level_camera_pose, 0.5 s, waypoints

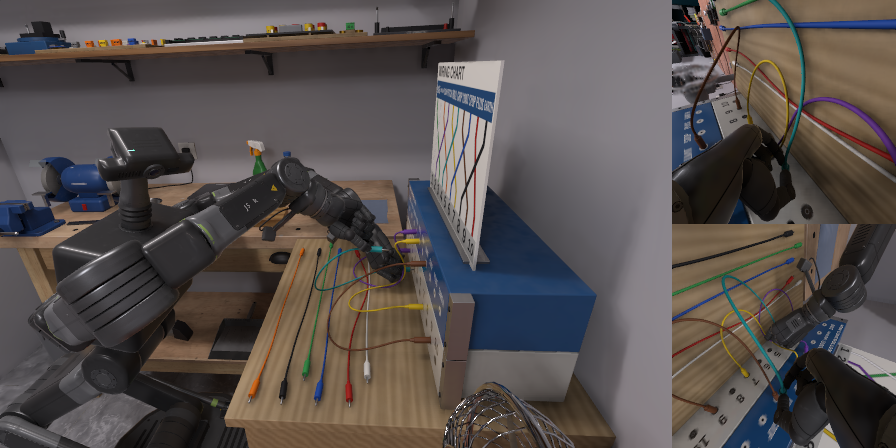R 61 336 617, 74 56 -38, 24 31 92, 1, tips 16 35 106, 18 57 109, 6 45 63, -11 43 55, -22 42 50. L 150 476 763, 82 56 10, 9 -30 95, 1, tips 18 -34 107, 19 -56 109, 7 -45 63, -10 -43 55, -22 -42 51. Base. Camera 513, -2 41 91, 100 4 0
R515584404574556462524531592001t500500500i500500500m500500500r500500500l500500500 L538619441582556510509470595001t500500500i500500500m500500500r500500500l500500500 B500500500

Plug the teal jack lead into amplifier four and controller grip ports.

R515584404574556462524531592000t500508496i502491494l501500500 L538619441582556510509470595000t502486492i502513492
